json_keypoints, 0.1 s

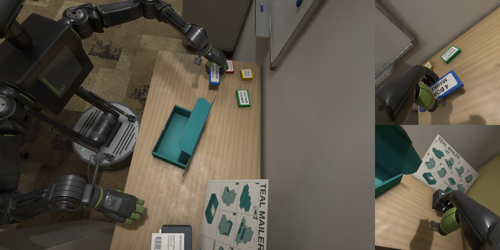R 561 -315 963, 9 0 -100, 99 9 9, 35, tips 15 21 124, 21 72 125, 4 72 125, -12 72 122, -27 74 109. L 628 358 874, 4 -1 -100, -95 -30 -3, 44, tips 16 -17 124, 21 -77 125, 4 -77 125, -13 -76 122, -27 -74 110. Base. Camera 708 -267 1689, -11 36 -93, 92 39 4
{"right": {"points": [550.1, -315.0, 1082.9, 533.7, -317.1, 960.9, 588.6, -312.3, 966.0], "thumb": [15.1, 21.5, 124.4], "index": [21.1, 71.7, 125.3], "middle": [4.0, 71.9, 125.2], "ring": [-12.5, 72.1, 121.7], "little": [-27.4, 74.0, 109.4]}, "left": {"points": [623.3, 358.9, 993.8, 597.1, 348.3, 872.8, 658.5, 367.3, 874.9], "thumb": [15.9, -17.4, 124.3], "index": [20.7, -76.8, 125.2], "middle": [3.7, -76.7, 125.2], "ring": [-12.7, -76.3, 121.7], "little": [-27.4, -73.5, 109.6]}, "base": [0.0, 0.0, 0.000]}

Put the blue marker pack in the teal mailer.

{"right": {"points": [550.2, -314.9, 1082.9, 533.9, -317.0, 960.9, 588.7, -312.2, 966.0], "thumb": [15.0, 21.5, 124.4], "index": [21.3, 71.7, 125.1], "middle": [3.9, 72.4, 125.3], "ring": [-12.5, 72.8, 121.6], "little": [-27.5, 74.4, 109.4]}, "left": {"points": [614.6, 324.9, 1010.5, 595.0, 316.7, 889.8, 642.9, 330.6, 891.4], "thumb": [16.3, -37.7, 120.3], "index": [20.6, -65.1, 123.4], "middle": [4.0, -70.8, 124.0], "ring": [-12.5, -73.4, 121.1], "little": [-27.3, -73.4, 109.6]}}
